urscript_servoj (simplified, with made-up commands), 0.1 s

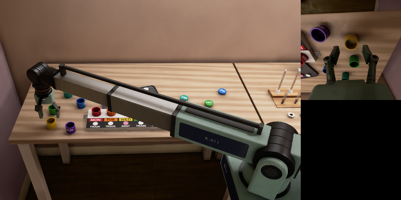R joints 29 88 225 225 0 -89 60, 847 -434 922, -1 0 -100, 100 2 -1, 62. Torso joints 684. Base. Camera 467 568 1842, -5 -77 -64, -100 4 3
servoj([0.4979, 1.5436, 0.225, 0.225, -0.0019, -1.5487, 1.0539])
rq_move(90)
set_torso([0.684])
set_base([0.000, 0.000, 0.0000])

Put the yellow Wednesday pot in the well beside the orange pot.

servoj([0.4960, 1.5418, 0.225, 0.225, 0.0004, -1.5439, 1.0558])
